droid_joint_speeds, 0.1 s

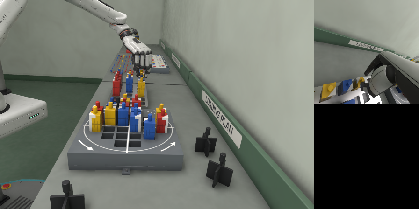R joints -66 32 81 -67 79 77, 464 547 156, 7 0 -100, 96 -26 7, 15, tips 22 40 177, 22 91 179, 9 61 105, -14 57 94, -30 55 84. Torso joints 461. Camera 907 -492 443, -29 88 -37, 94 34 7

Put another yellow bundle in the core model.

[0.00, 0.04, 0.02, 0.00, -0.05, 0.06, 0.94, 0.000, 0.015, 0.000, 0.001, -0.035, 0.000, 0.000, 0.000, 0.000, 0.000, 0.000, 0.000, 0.000, 0.000, 0.000, 0.000]
